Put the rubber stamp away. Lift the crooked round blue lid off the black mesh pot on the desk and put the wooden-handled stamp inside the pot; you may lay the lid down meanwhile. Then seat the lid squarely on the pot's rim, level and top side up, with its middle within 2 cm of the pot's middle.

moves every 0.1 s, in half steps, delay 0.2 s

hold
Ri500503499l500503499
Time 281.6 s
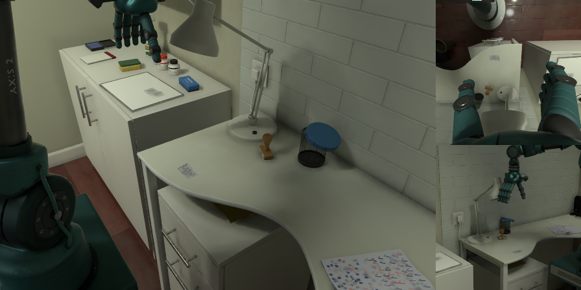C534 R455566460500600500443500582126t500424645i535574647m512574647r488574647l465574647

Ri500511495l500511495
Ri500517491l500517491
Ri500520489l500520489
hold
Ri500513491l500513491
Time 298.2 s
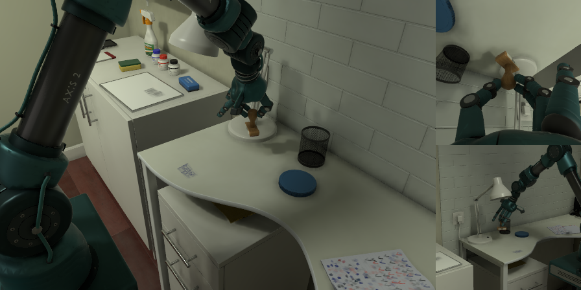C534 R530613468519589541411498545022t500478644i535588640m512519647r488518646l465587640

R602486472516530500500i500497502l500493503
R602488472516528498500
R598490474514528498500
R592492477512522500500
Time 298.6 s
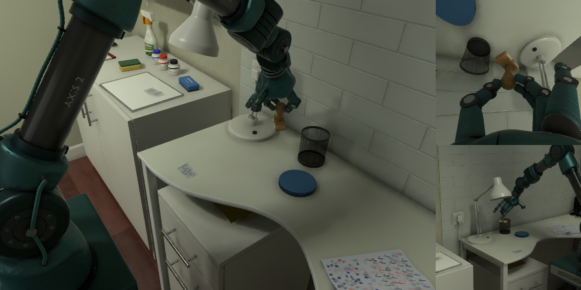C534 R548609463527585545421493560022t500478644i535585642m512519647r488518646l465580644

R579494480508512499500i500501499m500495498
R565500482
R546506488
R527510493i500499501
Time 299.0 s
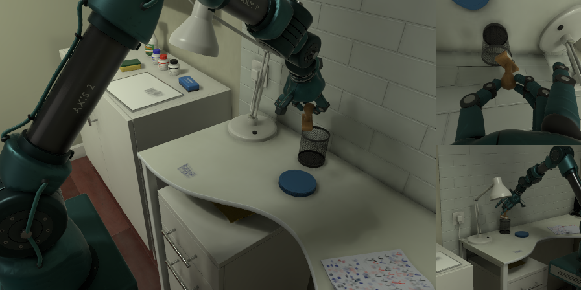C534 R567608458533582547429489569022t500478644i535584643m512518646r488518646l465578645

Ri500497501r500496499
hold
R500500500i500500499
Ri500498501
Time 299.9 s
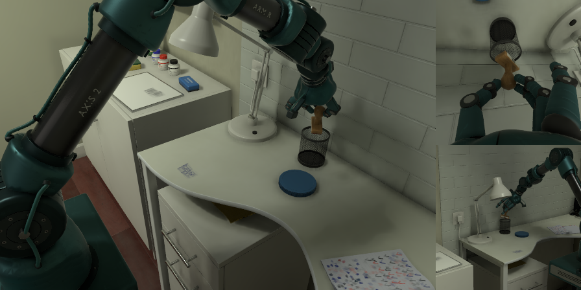C534 R571609457533582547429489569022t500478644i535578645m512519646r488518647l465578645

R499506496530504486500
R499506496530504486500
R497506496530502486500
R497508496530502486500
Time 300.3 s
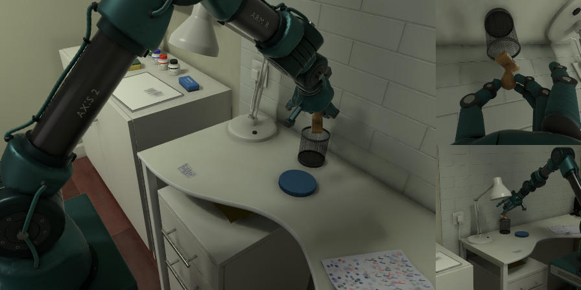C534 R570610457540571558429484569022t500478644i535578645m512519646r488518647l465578645

R499508496530504484500
R498508498528504485500
R500512498517502490500
R500516498506500497500
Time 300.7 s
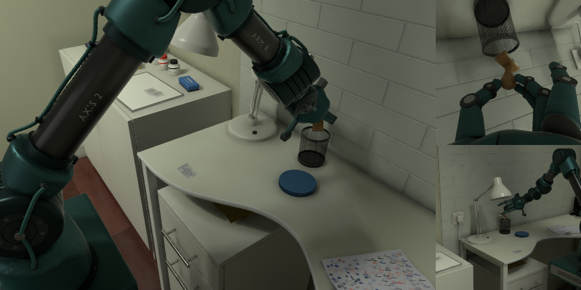C534 R570611457548553570429477566022t500478644i535578645m512519646r488518647l465578645

R498514498
R499512496
R499510496
R499510496
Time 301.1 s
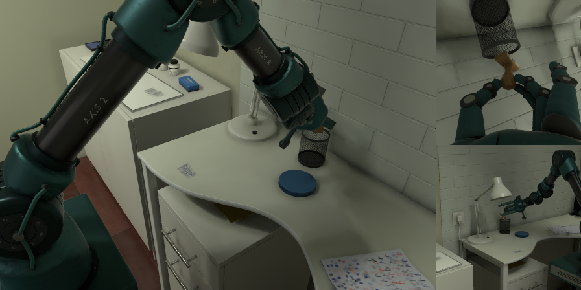C534 R570614456550548572429475565022t500478644i535578645m512519646r488518647l465578645

R500510500498500502500
R501514504494500503500
R503522508487500506500
R504530513481500508500
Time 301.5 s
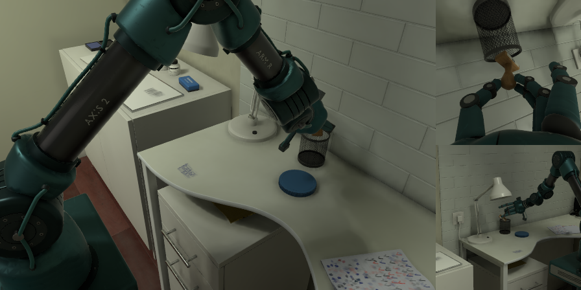C534 R570616456549549572429476566022t500478644i535578645m512519646r488518647l465578645

R506524517479500509500
R508514515478500511500
R505512509485500508500
R501516504
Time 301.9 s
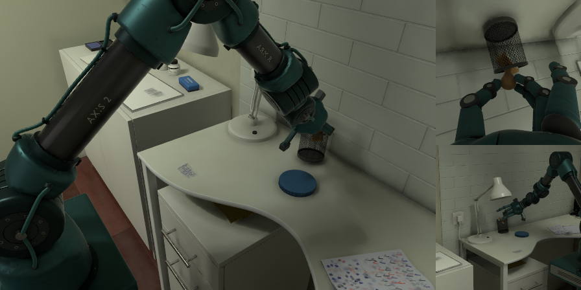C534 R571621459545562564430480569022t500478644i535578645m512518646r488518647l465578645

hold
R500504500
hold
hold
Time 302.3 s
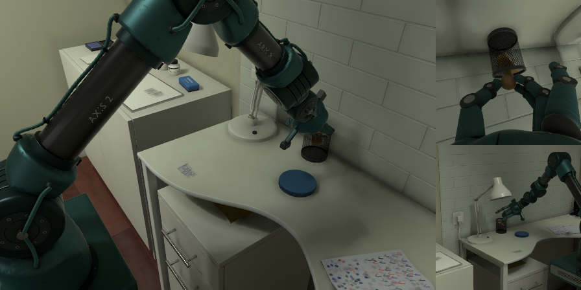C534 R571624459545565562430482569022t500478644i535578645m512518646r488518647l465578645

hold
Rt500503499m500498499r500497499
Rt500499500m500499500r500499500
Rm500501500r500501500
Rt500499500m500501500
Rt500499500m500502500r500502500
Rt500498500i500505498m500503500r500503500l500505498
Rt500499500i500514492r500503500l500514493
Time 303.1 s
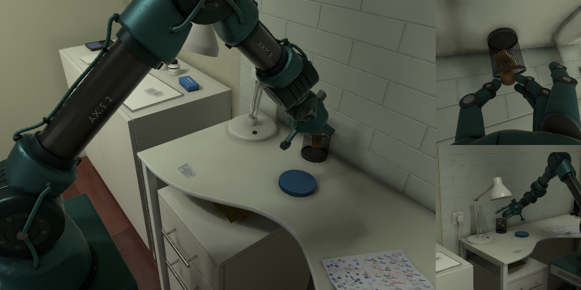C534 R571624459545565562430482569024t500477644i535578645m512519646r488519647l465578645

Rt500499500i500515491l500515492
R500496500i500513491l500514492
R500486500i500513491m500501500l500512491
R500472500i500510493l500510492
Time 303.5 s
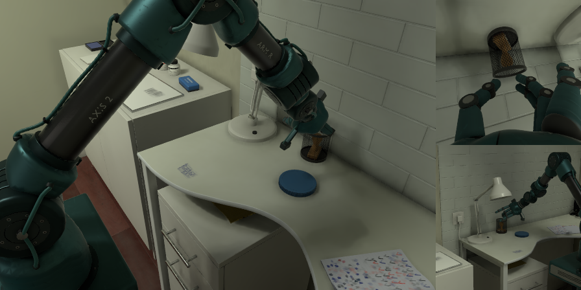C534 R571623459544565562430482569028t500476644i535590639m512521646r488522647l465590638

R500460500i500507494l500505495
R500464500i500503497l500503498
R500482500
Rl500504496
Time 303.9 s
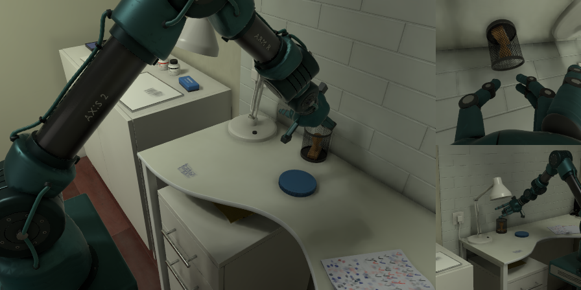C534 R571617459545565562430482569028t500476644i535601631m512522646r488522647l465598633

Rl500504497
hold
R496502498498502502500t500498500m500502500r500502499
R486512480489504509500t500494500m500505500r500506499
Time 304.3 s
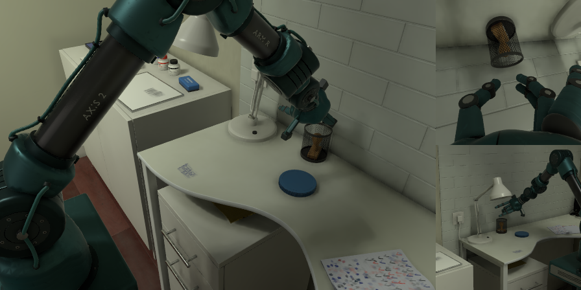C534 R571616459545565562430482569028t500476644i535602629m512522646r488522647l465602630

R476524463478508517500t500491500m500509500r500509500
R471532454471510523500t500489500m500511500r500511500
R470534454469510524500t500487500m500512500r500512500
R470532452469510524500t500487500m500512500r500512500
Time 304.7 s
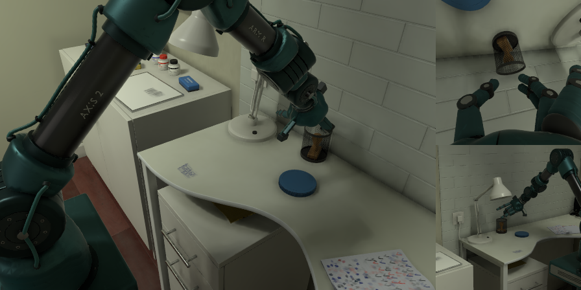C534 R567621453540576551435484575042t500470644i535602629m512530646r488530646l465602629

R470532452469512522500t500486500m500512500r500512500
R470534452469512522500t500486500m500512500r500512500
R470534452471510525500t500486500m500512500r500512500
R470534452471510525500t500485500m500512500r500512500
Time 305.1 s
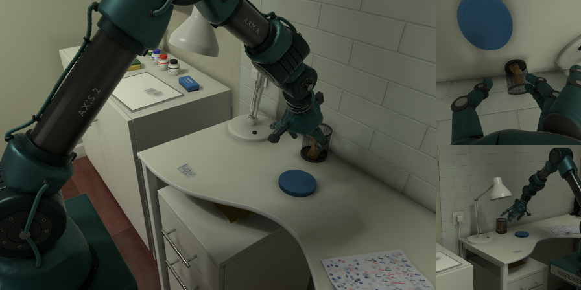C534 R561628443530590531443491582068t500457645i535602629m512543646r488543646l465602629

R471534454471510523500t500485500m500512500r500512500
R473532458478508517500t500485500m500512500r500512500
R475530461487504510500m500510500r500510500
R485518474m500506500r500506500
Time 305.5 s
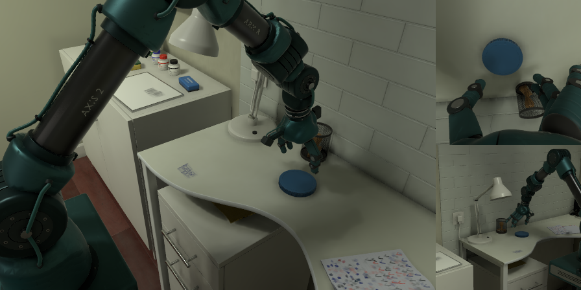C534 R554635433517598512450498586097t500442645i535602629m512557647r488557647l465602629

hold
R500500500
hold
hold
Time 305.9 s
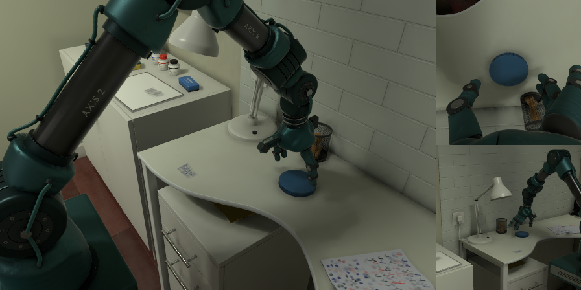C534 R553637429515598509450499587108t500436645i535602629m512563647r488563647l465602629

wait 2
R505522505
R511542507
R513552510
R513546508
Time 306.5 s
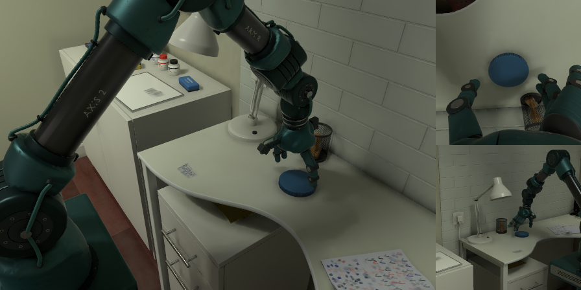C534 R553641430515598509450499587110t500435645i535602629m512563647r488563647l465602629

R509540505
R506530503
R502516502
hold
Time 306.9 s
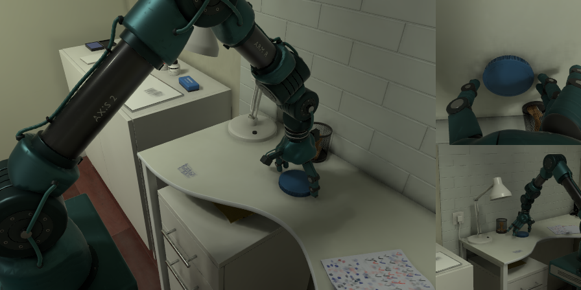C534 R555649431515598509450499587110t500435645i535602629m512563647r488563647l465602629

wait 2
Rt500507501i500501499m500493501r500493501l500501499
Rt500510502
hold
Rt500510502i500501499m500493501r500493501
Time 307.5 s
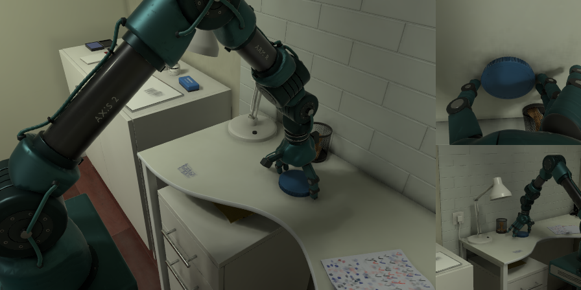C534 R556650432515598509450499587106t500437645i535602629m512561647r488561647l465603629

Rt500510502m500493501r500493501
Rt500510502
Rm500493501
hold
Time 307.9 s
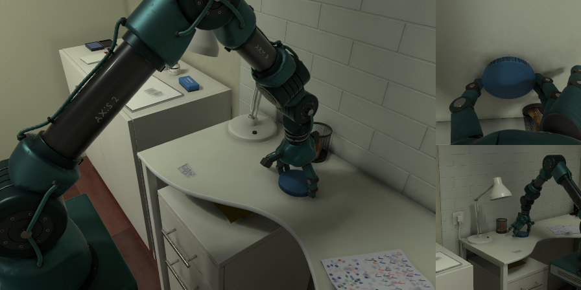C534 R556650432515598509450499587095t500443647i535603628m512555648r488556648l465603628

hold
R500482500
R500458500
R502432500
R502416500
R500402500
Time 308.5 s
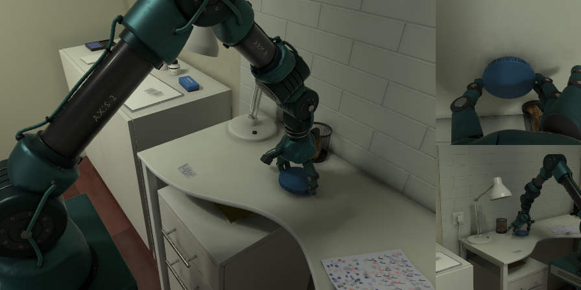C534 R555644432515598509450499587095t500443647i535604628m512555648r488556648l465603628

R500400502
R506402513
R517410528
R530438552
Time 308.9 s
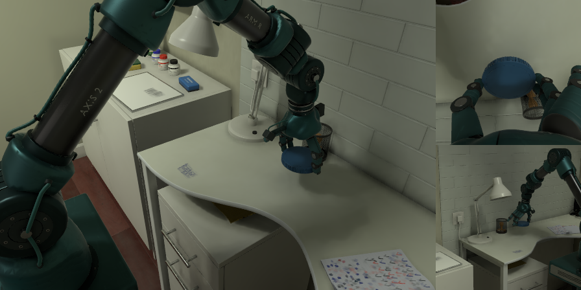C534 R556624432515598510450499587095t500443647i535604628m512555648r488556648l465603628

R541464574
R548488585
R550498585
R543506576
